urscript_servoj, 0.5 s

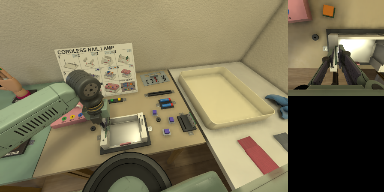R joints -86 101 75 141 72 91 -49, 509 68 84, 0 1 -100, -14 -99 -1, 13. Torso joints 619. Base. Camera 230 -25 547, 63 -21 -75, -31 -95 0
servoj([-1.5013, 1.7667, 1.3126, 2.4676, 1.2551, 1.5833, -0.8548])
rq_move(227)
set_torso([0.619])
set_base([0.000, 0.000, 0.0000])

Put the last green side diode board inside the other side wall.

servoj([-1.5005, 1.7848, 1.2438, 2.4464, 1.1917, 1.6169, -0.8073])
rq_move(213)
set_base([0.000, 0.000, 0.0002])
